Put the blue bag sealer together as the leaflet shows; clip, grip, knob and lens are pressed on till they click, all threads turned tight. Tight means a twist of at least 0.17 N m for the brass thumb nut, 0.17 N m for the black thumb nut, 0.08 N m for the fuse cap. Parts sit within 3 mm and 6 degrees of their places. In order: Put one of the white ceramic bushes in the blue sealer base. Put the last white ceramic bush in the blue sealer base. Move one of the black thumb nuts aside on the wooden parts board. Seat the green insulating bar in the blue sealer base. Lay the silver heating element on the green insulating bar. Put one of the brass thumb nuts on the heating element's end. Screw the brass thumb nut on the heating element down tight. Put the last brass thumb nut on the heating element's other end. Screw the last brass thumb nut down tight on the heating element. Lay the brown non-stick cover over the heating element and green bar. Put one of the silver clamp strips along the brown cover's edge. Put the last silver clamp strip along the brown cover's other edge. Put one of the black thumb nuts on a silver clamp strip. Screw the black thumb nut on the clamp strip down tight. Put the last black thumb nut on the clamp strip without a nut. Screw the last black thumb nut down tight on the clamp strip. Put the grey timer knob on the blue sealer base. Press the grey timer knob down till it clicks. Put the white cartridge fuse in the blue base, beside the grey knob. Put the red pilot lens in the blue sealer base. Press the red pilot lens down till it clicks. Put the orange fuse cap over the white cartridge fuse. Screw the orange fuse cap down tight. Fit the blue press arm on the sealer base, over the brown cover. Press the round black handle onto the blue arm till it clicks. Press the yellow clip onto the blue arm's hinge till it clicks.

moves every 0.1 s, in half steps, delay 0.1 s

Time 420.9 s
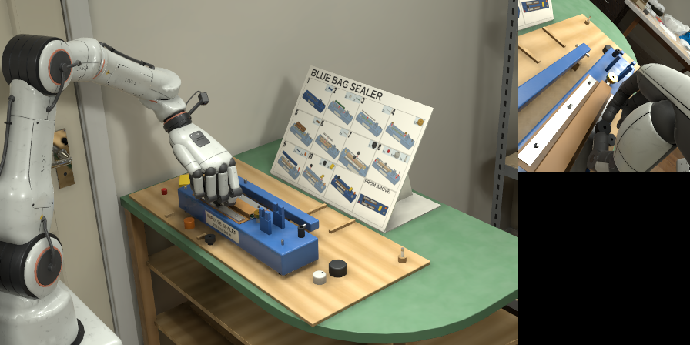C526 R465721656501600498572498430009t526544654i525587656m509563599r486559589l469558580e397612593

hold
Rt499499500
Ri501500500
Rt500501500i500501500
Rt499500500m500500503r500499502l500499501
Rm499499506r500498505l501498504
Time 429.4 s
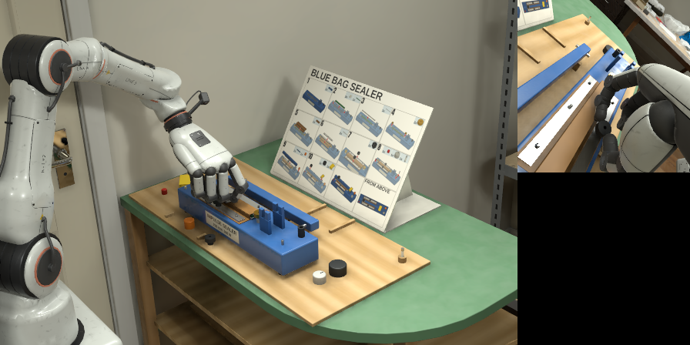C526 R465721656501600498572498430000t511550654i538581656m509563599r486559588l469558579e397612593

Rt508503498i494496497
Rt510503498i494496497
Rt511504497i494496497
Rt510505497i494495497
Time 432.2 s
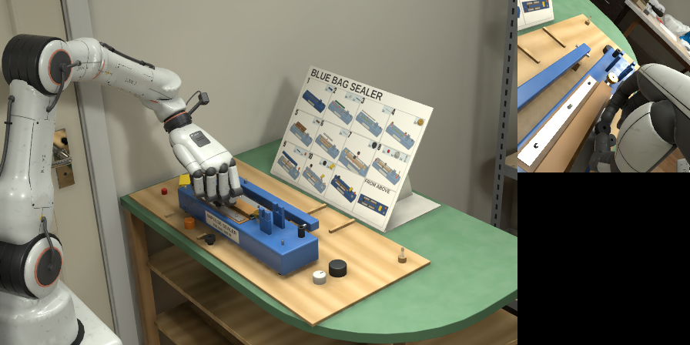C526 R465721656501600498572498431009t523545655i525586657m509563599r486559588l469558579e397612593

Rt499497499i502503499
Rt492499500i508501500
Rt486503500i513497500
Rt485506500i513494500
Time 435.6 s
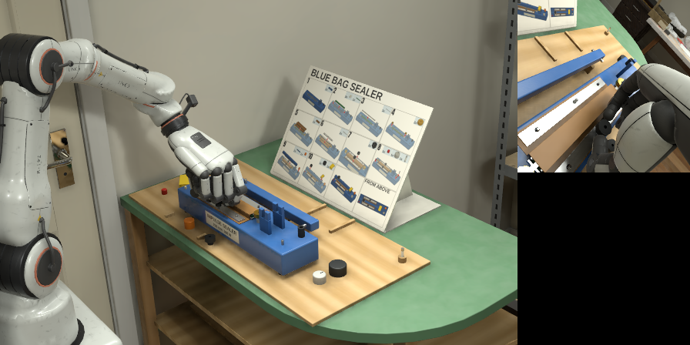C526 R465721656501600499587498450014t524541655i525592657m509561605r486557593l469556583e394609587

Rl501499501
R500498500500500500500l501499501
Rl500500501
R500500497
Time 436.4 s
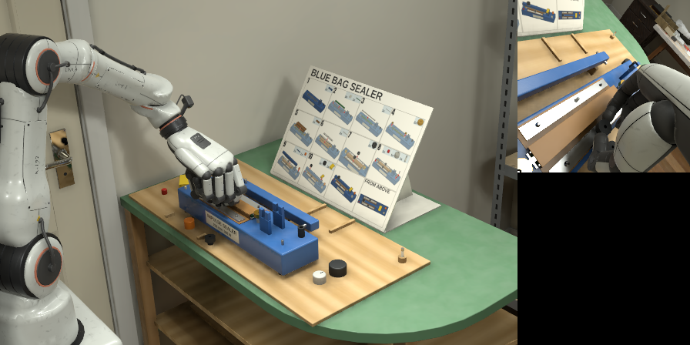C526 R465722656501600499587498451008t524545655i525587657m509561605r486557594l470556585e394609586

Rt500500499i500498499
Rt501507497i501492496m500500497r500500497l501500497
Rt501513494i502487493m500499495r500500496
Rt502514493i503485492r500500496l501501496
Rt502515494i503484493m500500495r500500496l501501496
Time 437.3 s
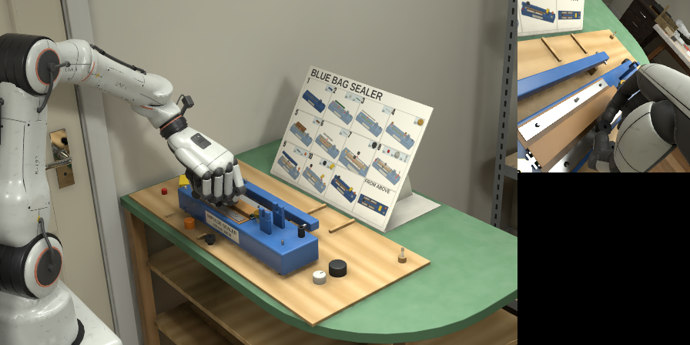C526 R465722656501600499587498451005t525547654i525585657m509561595r486558585l470558577e394609586

R499498499500504500500
R499498499500512500500m500501497r499501497l500501497
R499498499500518500500
R499498499500520500500m500502498r499502498l500501498
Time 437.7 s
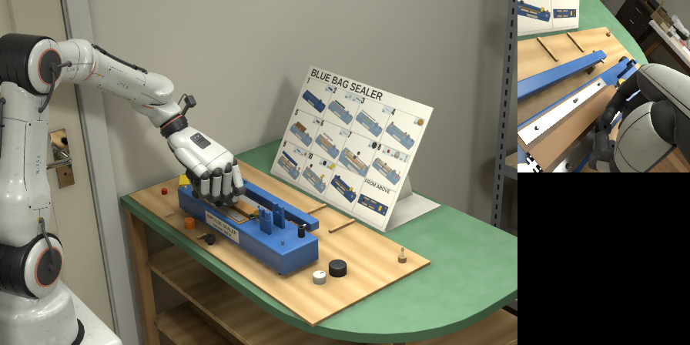C526 R465722656501600499584498446005t524547654i526585656m509562591r486558582l469559574e394609587

R499498499500520500500
R499498499500520500500m500502498r500502499
R499498499500520500500
R497498497500520500500
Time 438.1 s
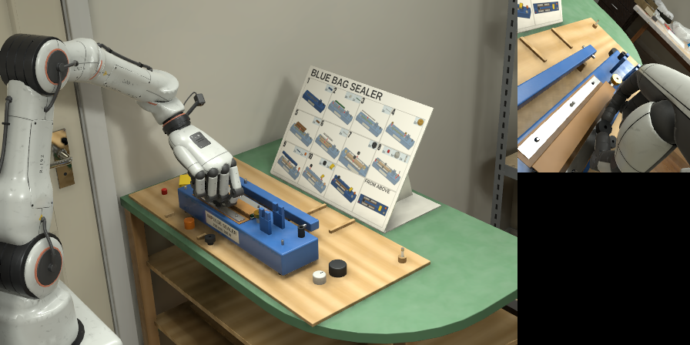C526 R465722656501600499576498435006t522547654i526585656m509564589r486560580l469559573e396611591

R497498497501520501500
R497498497501520501500
R497498497500518500500
R497498497499514501500
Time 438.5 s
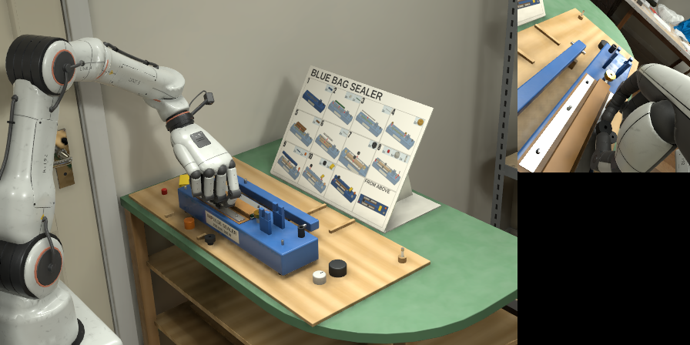C526 R465722656501600499564499423006t521547654i526585656m509564589r486560580l469559572e399613595

R497498497499510501500
R497498497500508500500
R496498498500506500500t506515494r499501499
R496498498500506500500
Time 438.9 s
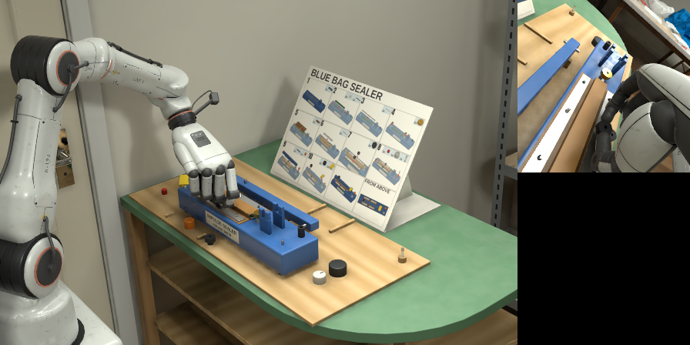C526 R465722656501600498560498420006t521547654i526585656m509564589r486560580l469559572e399614597

R497498497500508500500
R497498497500508500500
R497498497500508500500
R497498497500508500500t507515493i502485493
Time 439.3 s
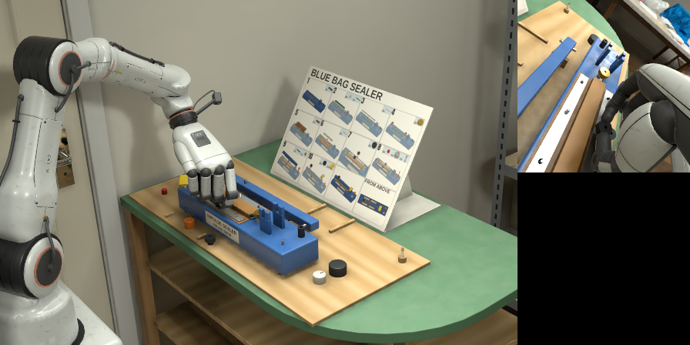C526 R465722656500600498556498417006t521547654i526585656m509564589r485561580l469559572e400614598

R496498498500508500500
R496498498501508499500
R497498497501508499500
R497498497501508501500
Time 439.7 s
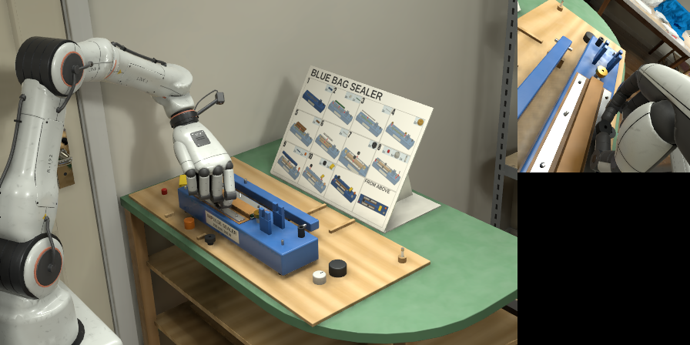C526 R465722656501600498552498415007t522547654i526585656m509564589r485561580l469559572e401615599

R496498498501508501500
R496498498500508500500
R497498497500508500500
R499498499500496500500
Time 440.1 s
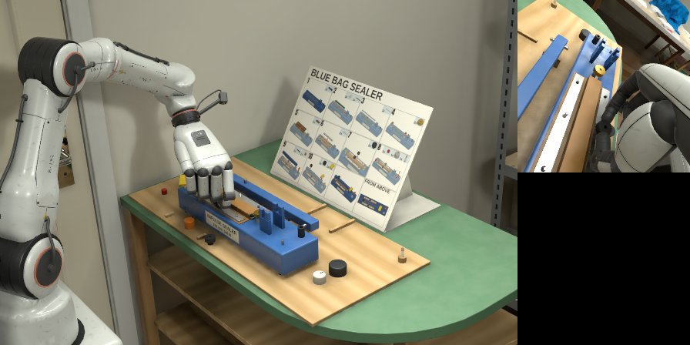C526 R465722656500600499547499412007t523547654i526585656m509564589r485561580l469559572e402616600

hold
R497498497
hold
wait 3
R497498497500508500500
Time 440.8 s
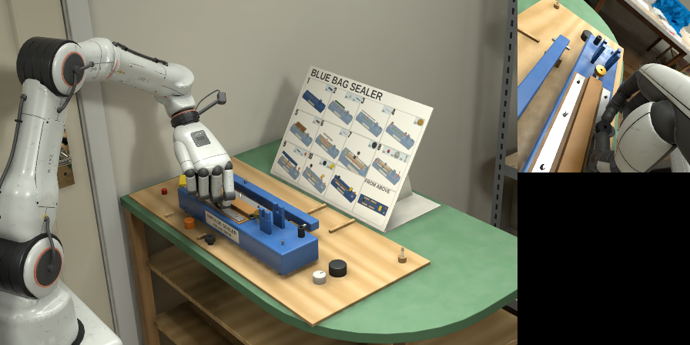C526 R465722656500600499550499414007t523547654i525585656m509564589r485561580l469559572e401615599

R497498497500516500500
R499498499500520500500
R497498497500522500500
R497498497500522500500t506516493i502486493
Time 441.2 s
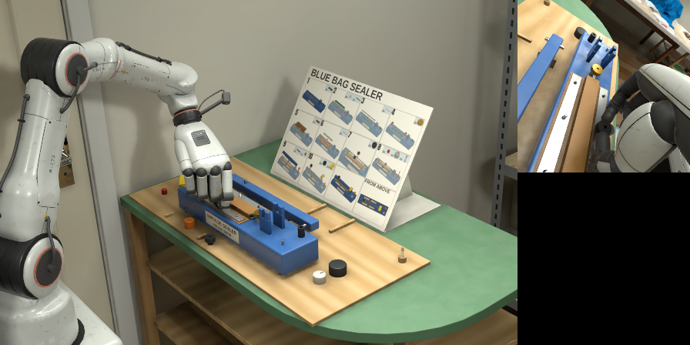C526 R465722656500600498541498409007t523547654i526585656m509564589r485561580l469559572e403617602

R496498498500520500500
R500498497500496500500
hold
hold
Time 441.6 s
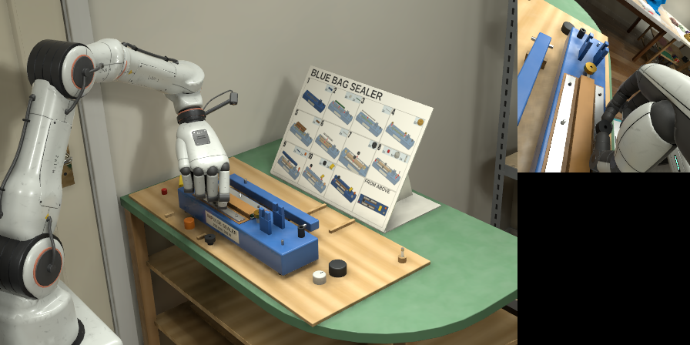C526 R465722657500600498535498406007t523547654i525585656m509564589r485561580l469559572e404617603

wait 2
Rt504511496i502490496
Rt501503499i500497499
Rt500499500i500501500
Rt500499500
Rt501499500i500502500
Rt501498500i500502500
Rt501495500i499506499m500499503r500499502l500499502
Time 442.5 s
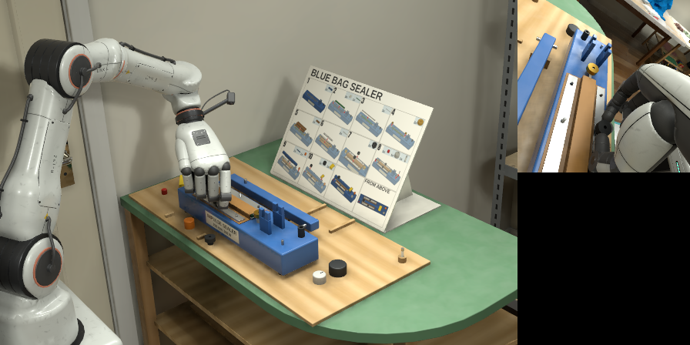C526 R465721656500600498537498407011t523544654i525587657m509564589r485561580l469559572e403617602

Rt501495500m500498509r501496505l501497504
Rt500498500i499503500m500497511r500497509l501497508
Rm499499510r500499506l501499505
Rt500501500m499500507r500500503l500500503
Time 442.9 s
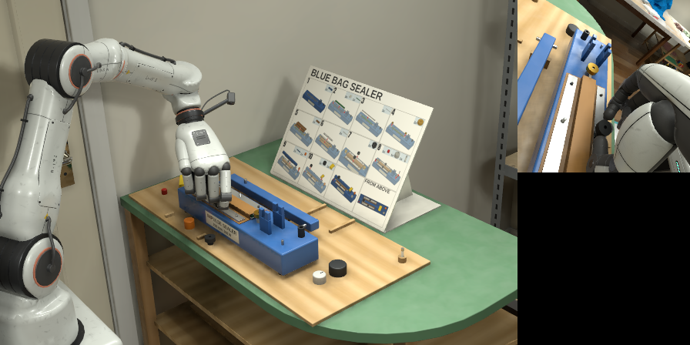C526 R465721656500600498537498407016t524540654i524592656m509561600r486558588l469556579e404617602

Rm500501505r500500503l501500502
Rl501500502
Rr500500503l501500502
Rr500500503l500500503
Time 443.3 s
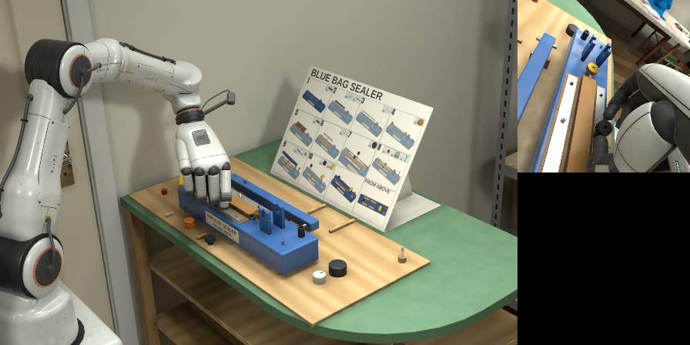C526 R465721656500600498537498407016t524540654i524592657m509562605r486558591l470556582e404617602

R500496497t500499500i500501500r500500503
R500488497
R499478496i500501500l501499501
R496476490500494500500
R492482480500486500500
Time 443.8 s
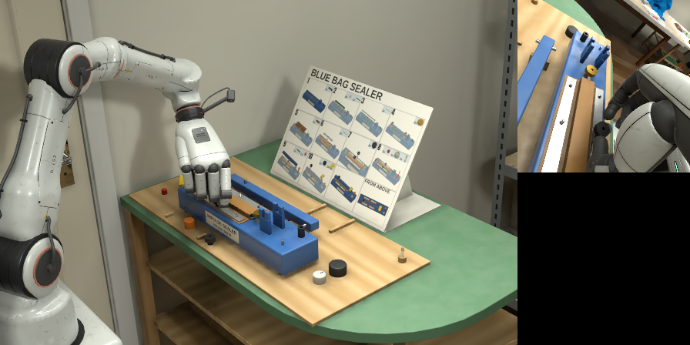C526 R465719656500600498537498407017t524540654i524593657m509562605r486558594l469556584e403617602

R488492464500474500500
R484502452500462500500
R483518447500458500500
R484532452501462499500
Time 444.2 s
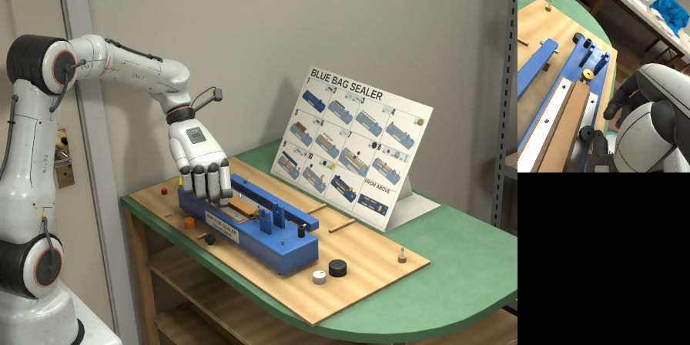C526 R462718650500600498554498416017t524540654i524594657m509562605r486557594l470555585e398611592

R488546464500474500500
R492550477500484500500
R497538489499492499500
R499520496
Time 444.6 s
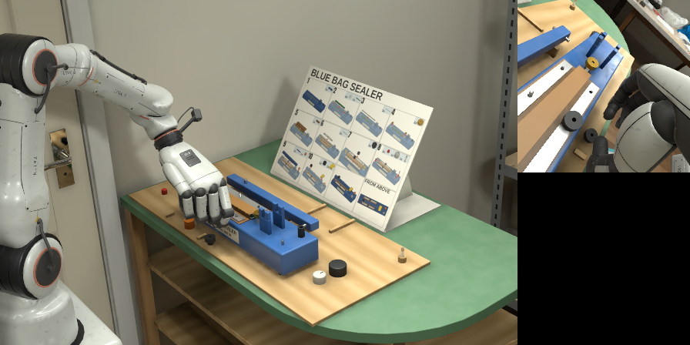C526 R460727642500600499571499430017t524540654i524594657m509562605r486557594l470555585e393609584

R499508499
hold
hold
R501514499
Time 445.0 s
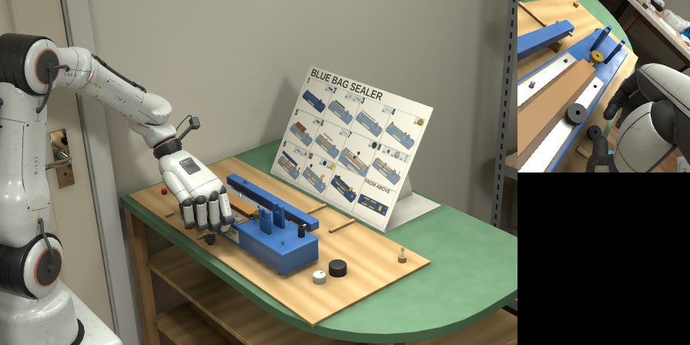C526 R460730642501600498572498430017t524540654i524594657m509562605r486557594l470555585e394609585

R503530497
R502530496
R500520497
R499512499
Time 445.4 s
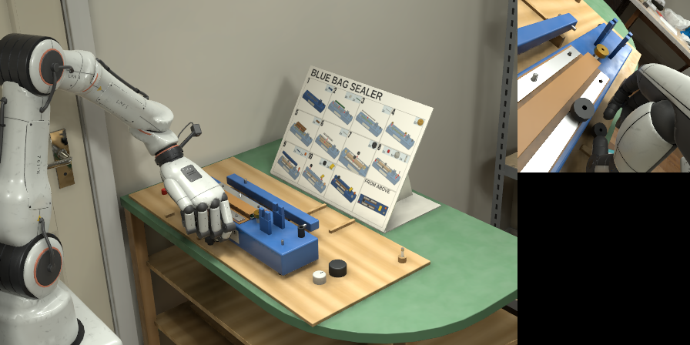C526 R460735642501600498572498430017t524540654i524594657m509562605r486557594l470555585e395610588

R500508500
hold
hold
R500498497
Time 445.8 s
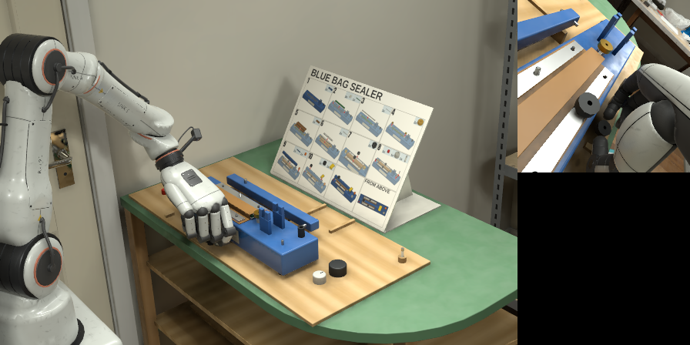C526 R460737642501600498572498430017t524540654i524594657m509562605r486557594l470555585e396610589

hold
Rt500503500i500497500
Rt500505500i500495500
Ri500495500
Ri501495500
Rt500502500i501495500
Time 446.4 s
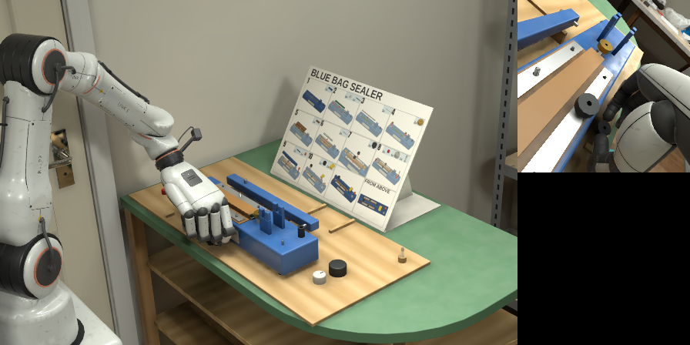C526 R460737642501600498572498430011t524544654i525590657m509562605r486557594l470555585e396610589

Ri501495500
Rt500499500i500499499
Rt500501499i500497498m500500497r500500497l500501497
Rt501504498i501496497m500499495r500500496l501500496
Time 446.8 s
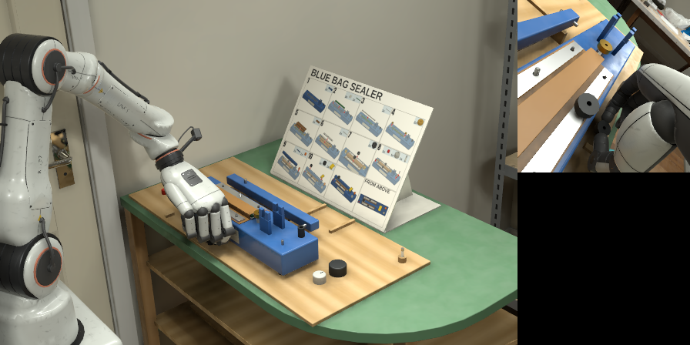C526 R460737642501600498572498430010t524544655i525586657m509562605r486557594l470555585e396610589

Rr500500496l501501496
Rt501506498i501495498m500500495r500500496l501501496
Ri500495499m500500496r500500496l501501496
Rm500500496r500501496
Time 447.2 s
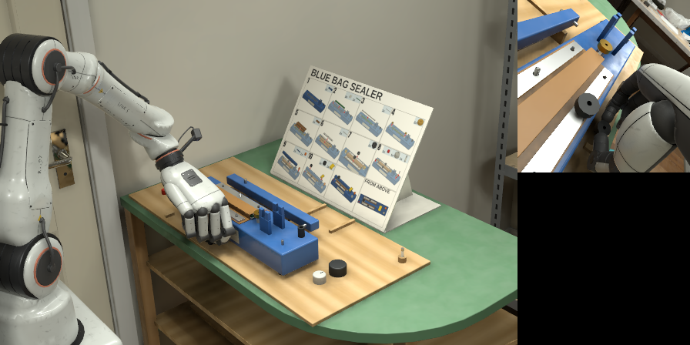C526 R460737642501600498572498430007t525545654i526585656m509562598r486557588l470557579e396610589

Rm500500496r500501496l500501497
R500492497m500500496r500501496l500501497
R500480497m500500496r500501496l500501497
R500462497m500501496r499501497l500501497
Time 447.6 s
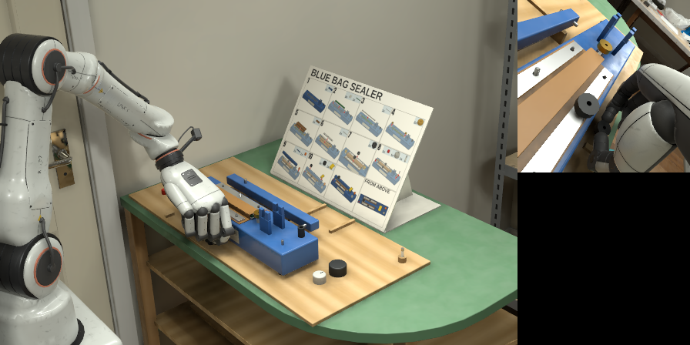C526 R460736641501600498572498430007t525545654i525585657m509562593r486558583l470558575e395610588

R500448500
R500436500m500502498r499502498l500501499
R501432501
R512436513500498500500
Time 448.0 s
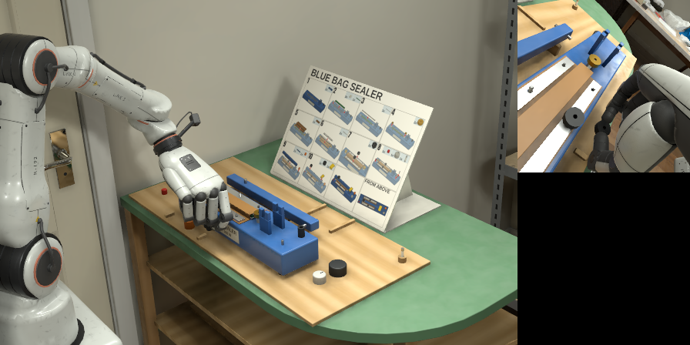C526 R460724642501600499572498430008t525545654i525585657m509564589r486560580l469559573e392608582

R525448529500496500500
R541466552500492500500
R553482571500488500500
R559494576500488500500
